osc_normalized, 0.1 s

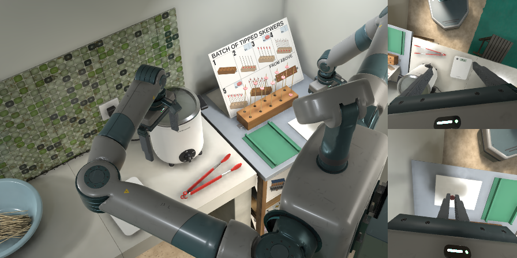R 294 -714 78, 1 -1 -100, 44 90 0, 15. L 577 -37 411, 0 0 -100, 0 100 0, 128. Base. Camera -92 690 1518, 41 -54 -74, -85 -53 -8

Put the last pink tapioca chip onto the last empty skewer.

[0.107, 0.070, 0.093, -0.001, -0.006, -0.084, 0.84, 0.000, 0.000, 0.000, 0.000, 0.000, 0.000, -1.00, 0.000, 0.000, 0.000]
